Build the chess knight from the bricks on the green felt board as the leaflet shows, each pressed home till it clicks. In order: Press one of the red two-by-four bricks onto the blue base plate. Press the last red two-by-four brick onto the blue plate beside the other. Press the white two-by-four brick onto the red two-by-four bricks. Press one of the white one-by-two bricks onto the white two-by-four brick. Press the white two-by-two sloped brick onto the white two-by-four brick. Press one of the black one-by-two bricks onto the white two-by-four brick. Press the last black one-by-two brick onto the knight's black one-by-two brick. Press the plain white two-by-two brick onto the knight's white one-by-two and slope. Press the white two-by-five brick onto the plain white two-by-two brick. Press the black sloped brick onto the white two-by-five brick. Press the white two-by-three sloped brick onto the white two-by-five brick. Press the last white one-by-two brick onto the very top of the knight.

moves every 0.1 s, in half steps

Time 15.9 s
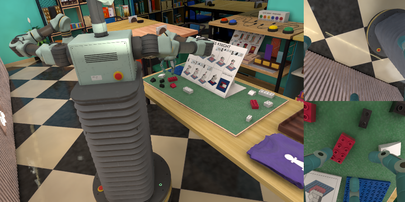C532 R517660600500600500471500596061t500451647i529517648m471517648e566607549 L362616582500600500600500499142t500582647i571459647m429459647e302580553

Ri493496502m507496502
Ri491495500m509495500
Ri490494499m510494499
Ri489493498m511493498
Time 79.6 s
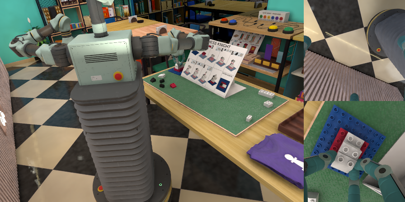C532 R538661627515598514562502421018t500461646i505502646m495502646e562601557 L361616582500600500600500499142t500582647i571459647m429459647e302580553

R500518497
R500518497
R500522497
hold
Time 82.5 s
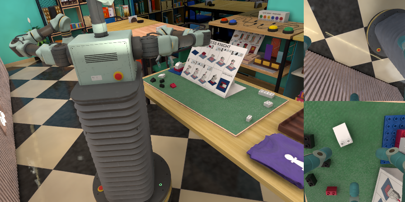C532 R512654607500600506599499516078t500452647i540523646m460523646e564594556 L361616582500600500600500499142t500582647i571459647m429459647e302580553

R463524418489418498500t500502500
R470526417490430496500
R479524430493448496500
R486522447496464499500
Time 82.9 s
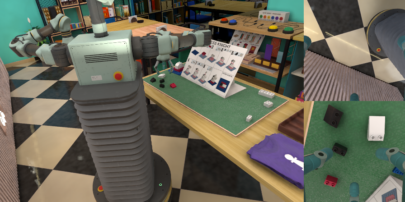C532 R507658596500600501587499549078t500453647i540523646m460523646e565594555 L361616582500600500600500499142t500582647i571459647m429459647e302580553

R493514469
R496508483
hold
hold
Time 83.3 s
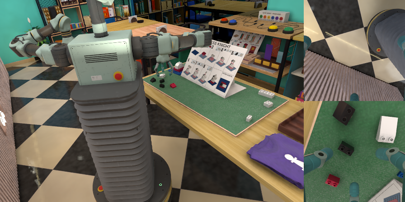C532 R506660593500600500583500556078t500453647i540523646m460523646e565595554 L361616582500600500600500499142t500582647i571459647m429459647e302580553

R500498497
hold
Rt500496500i491494500m509495500
Ri494496503m507496503
Rt500497500i493496503m507496503
Ri493496502m507496502
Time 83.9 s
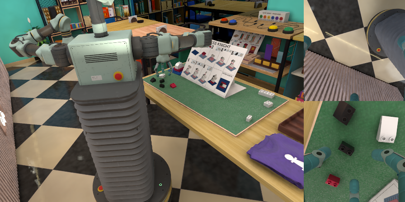C532 R506660593500600500583500556071t500450647i535520648m465520648e565595554 L361616582500600500600500499142t500582647i571459647m429459647e302580553

Ri490495501m510495501
Ri489494500m510494500
Ri489494499m511494499
Ri488493498m512493498
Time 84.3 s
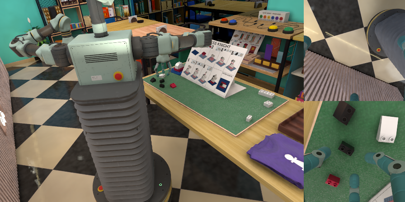C532 R506660593500600500583500556053t500450647i523513649m477513649e565595554 L361616582500600500600500499142t500582647i571459647m429459647e302580553

Ri489494497m511494497
hold
hold
R500510500501502499500
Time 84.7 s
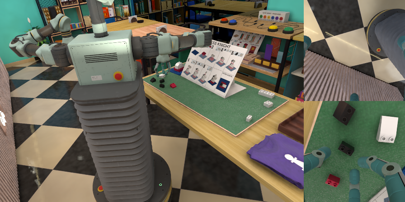C532 R506660593500600500583500556037t500450647i512507647m488508646e565595554 L361616582500600500600500499142t500582647i571459647m429459647e302580553

R500524500500506497500m501499500
R500542500
R500552500500506500500
R499552499500504500500
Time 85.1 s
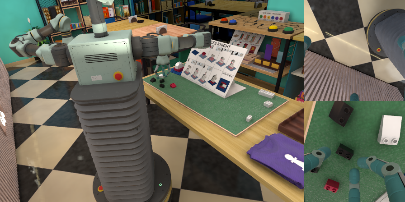C532 R506665593501600500585499553036t500450647i512507646m488507646e564598555 L361616582500600500600500499142t500582647i571459647m429459647e302580553

R499544499
R499530499
hold
hold
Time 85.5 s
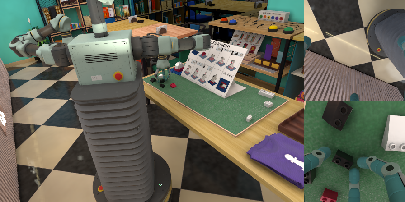C532 R506671593501600500585499552036t500450647i512507646m488507646e564601555 L361616582500600500600500499142t500582647i571459647m429459647e302580553

hold
hold
Rt500504500i497498500m503498500
Rt500505500i496497500m504498500
Rt500505500m504498500
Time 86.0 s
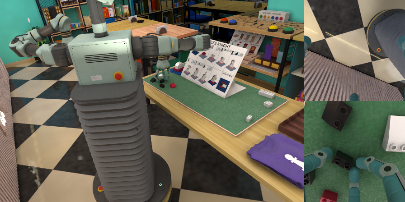C532 R506672593501600500585499552031t500453647i510506647m490506647e564601555 L361616582500600500600500499142t500582647i571459647m429459647e302580553

Rt500505500i496497500m504497500
Rt500505500i496498500m504497500
Rt500505500i495498500m504498500
Rt500505500
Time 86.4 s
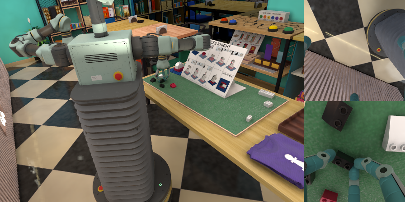C532 R506672593501600500585499552022t500458647i507503648m493503648e564601555 L361616582500600500600500499142t500582647i571459647m429459647e302580553

Rt500508498i490495493m511494493
Rt500516496i481489485m520489485
Rt500522493i474485477m527485477
R501496499i475486479
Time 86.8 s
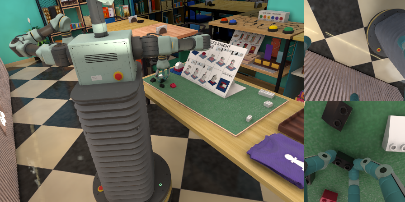C532 R506672593501600500585499552018t500460646i505502646m495502646e564601555 L361616582500600500600500499142t500582647i571459647m429459647e302580553

R500486497t500523493i474486479
R503472500500502500500m526486479
R509448508500506500500
R520428520500516500500
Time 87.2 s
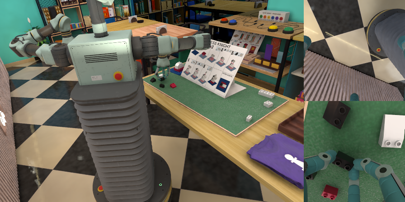C532 R506668593501600500586499552018t500460646i505502646m495502646e564599555 L361616582500600500600500499142t500582647i571459647m429459647e302580553

R539420540500536500500
R557422562500558500500
R571438574500576500500
R572452578500586500500
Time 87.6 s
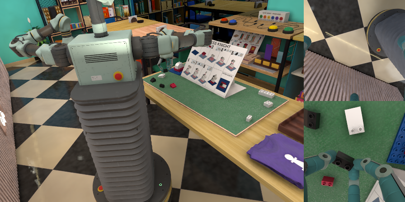C532 R515656603501600500597499523018t500460646i505502646m495502646e565594554 L361616582500600500600500499142t500582647i571459647m429459647e302580553

R572464575500590500500
R569470573500592500500
R570474571501592499500
R572476570501594499500
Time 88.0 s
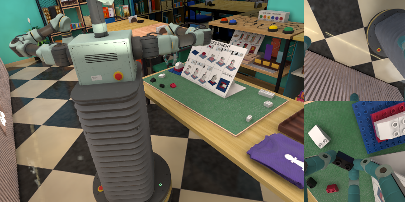C532 R526652615500600499597500474018t500460646i505502646m495502646e565592556 L362616582500600500600500499142t500582647i571459647m429459647e302580553

R576478574501594499500
R582480576501592499500
R585490579501582499500
R582502576501568499500
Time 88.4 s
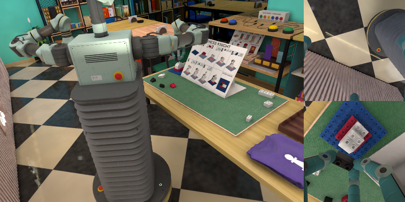C532 R539650627500600499573499432018t500460646i505502646m495502646e562592560 L362616582500600500600500499142t500582647i571459647m429459647e302580553

R566524562501546499500
R548540543501526499500
R528546523
R513540509
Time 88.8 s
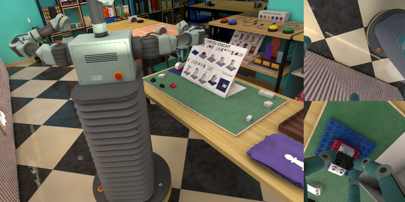C532 R546655634500600499562499421018t500460646i505502646m495502646e558594565 L362616582500600500600500499142t500582647i571459647m429459647e302580553

R506526503
R501514499
hold
hold
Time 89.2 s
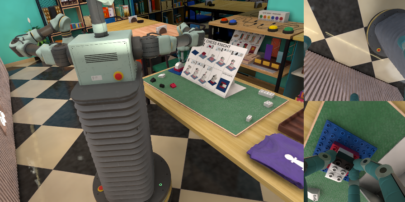C532 R547658635501600500562499421018t500460646i505502646m495502646e557596565 L362616582500600500600500499142t500582647i571459647m429459647e302580553

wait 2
R498498496500500503500
R495498493
R494500492500498503500
R494500492500498503500
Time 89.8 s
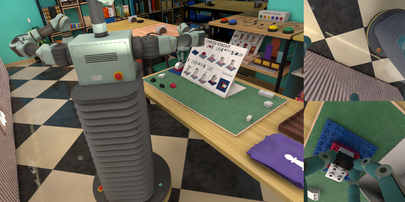C532 R546659634500600500562500421018t500460646i505502646m495502646e557596564 L362616582500600500600500499142t500582647i571459647m429459647e302580553

hold
hold
hold
R500498497
R500500497
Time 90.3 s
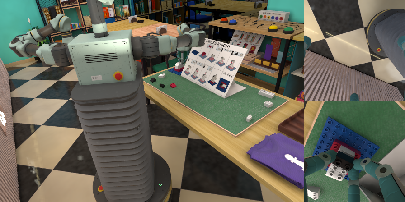C532 R546659634499600499562500422018t500460646i505502646m495502646e558597564 L362616582500600500600500499142t500582647i571459647m429459647e302580553

R498502496501500501500
R498504496
R500506497
R500508497
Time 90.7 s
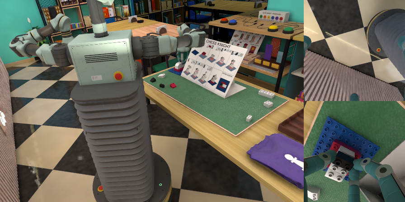C532 R546660634498600500562501422018t500460646i505502646m495502646e558597564 L362616582500600500600500499142t500582647i571459647m429459647e302580553

R500508497
R500510497
R500512497
R500512497
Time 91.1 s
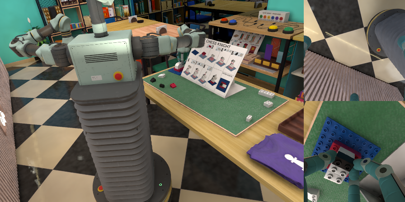C532 R546661634498600500562502422018t500460646i505502646m495502646e558598563 L361616582500600500600500499142t500582647i571459647m429459647e302580553

R500512497
hold
hold
R501498499
hold
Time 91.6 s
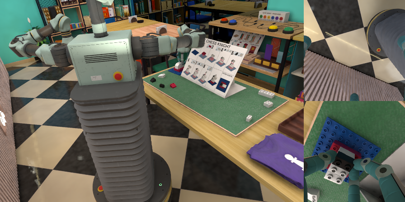C532 R546661634498600501562502422018t500460646i505502646m495502646e558598563 L361616582500600500600500499142t500582647i571459647m429459647e302580553

hold
R500500497
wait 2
Rt500514497i483491489m517491489
R500498497t500502500i497498499m503498499
R500496497t500499500i501500500m499500500
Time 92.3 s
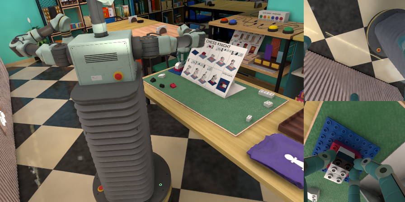C532 R546661634498600500562502422020t500459646i506503647m494503647e558598563 L361616582500600500600500499142t500582647i571459647m429459647e302580553

R500494497t500498500i502501500m498501500
R500486497t500497499i503501499m497501499
R496472496t500495499i507504499m493504499
R485452489t500486500i521513500m478513500
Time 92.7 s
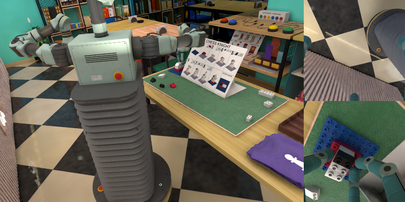C532 R546659633498600500562501422032t500454646i511506646m489506646e558597563 L362616582500600500600500499142t500582647i571459647m429459647e302580553

R468440479t500481501i531519501m469519501
R435444458t500488501
R406462437t500497500m485509499
R384486417499496501500t500504500
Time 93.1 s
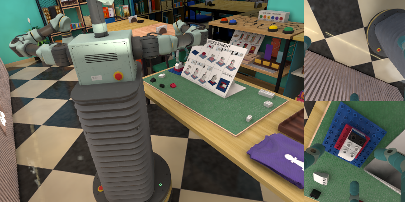C532 R536651627498600500563501422084t500440647i539523647m461523647e561594561 L362616582500600500600500499142t500582647i571459647m429459647e302580553

R374506401497492503500t500506500
R379516383495486503500t500506500
R391522367493482505500t500506500m499500500
R410522352492480506500t500506500
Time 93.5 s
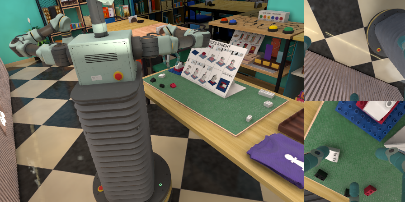C532 R517654610497600498568501427081t500448647i540523647m460523646e563596557 L361616582500600500600500499142t500582647i571459647m429459647e302580553

R428522341492478506500t500506500
R444522334492480506500
R456520334493482505500
R466518346t500501500
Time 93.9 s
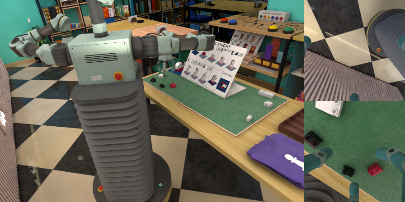C532 R508658585495600494575500434078t500452647i540523647m460523646e568599548 L362616582500600500600500499142t500582647i571459647m429459647e302580553

R473514368
R480510402
R486506431499498501500
R494502459
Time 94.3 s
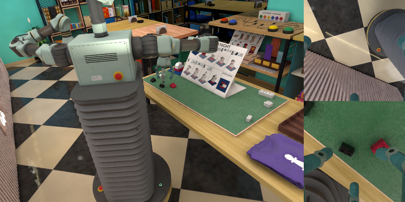C532 R505660569495600493576500436078t500453647i540523647m460523646e571600542 L361616582500600500600500499142t500582647i571459647m429459647e302580553

hold
hold
R498498496
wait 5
R500500500
hold
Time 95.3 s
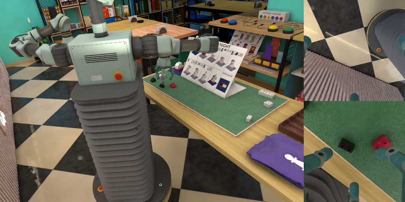C532 R505660568494600493577500436078t500453647i540523647m460523646e571600541 L362616582500600500600500499142t500582647i571459647m429459647e302580553

hold
R499498499
hold
hold
Rt500497500i491495501m508496501
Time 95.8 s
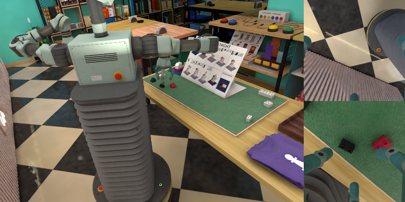C532 R505660568494600493577500436078t500453647i540523647m460523646e571600541 L362616582500600500600500499142t500582647i571459647m429459647e302580553

Ri495497503m505497503
Ri495497502m505497502
Ri493496501m506497502
Ri492495500m507496501
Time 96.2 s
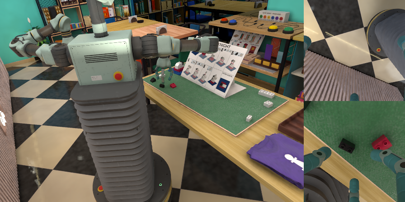C532 R505660568494600493577500436067t500450647i532518649m467519649e571600541 L362616582500600500600500499142t500582647i571459647m429459647e302580553

Ri491495500m508496501
Ri491495500m509495500
Ri491495499m509495499
Ri491495498m510494498
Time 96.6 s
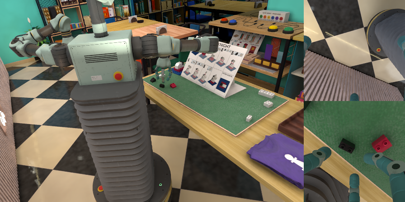C532 R505660568494600493577500436051t500450647i521512649m477513649e571600541 L362616582500600500600500499142t500582647i571459647m429459647e302580553

Ri490494498m510494498
Ri492495498m509495498
hold
hold
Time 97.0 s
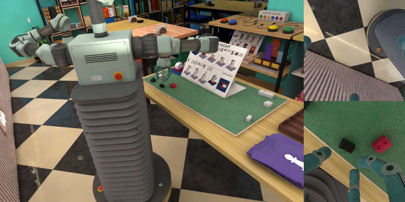C532 R505660568494600493577500436038t500450647i513507647m487508647e571600541 L362616582500600500600500499142t500582647i571459647m429459647e302580553

hold
R501510499m501499500
R500524500
R500542500
R500552500
